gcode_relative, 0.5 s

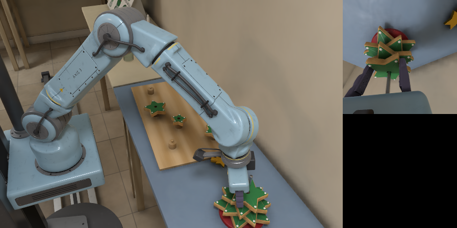R 498 -389 94, 16 -6 -99, 42 91 1, 59. Camera 169 -785 719, 27 72 -64, 94 -35 0

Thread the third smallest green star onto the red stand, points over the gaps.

G91 G1 X0.1 Y3.1 Z5.8 A0.0 B0.0 C-0.2 S72.0
